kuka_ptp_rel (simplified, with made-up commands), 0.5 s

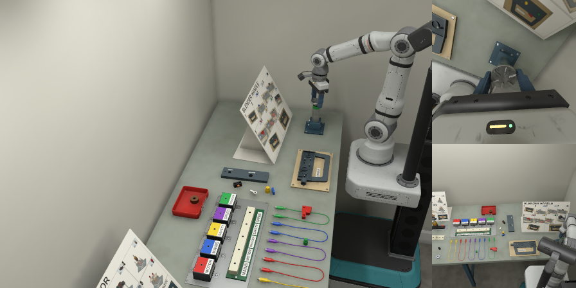R joints 20 -10 130 0 60 128, 349 -103 152, 0 0 -100, 54 -84 0, 55. Torso joints 415. Base. Camera 202 1760 1269, 27 -76 -59, -95 -30 -5

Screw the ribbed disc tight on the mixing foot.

PTP_REL {A1 -0.09, A2 0.01, A3 0.15, A4 -0.04, A5 -0.04, A6 12.66}
GRIP(45.6)
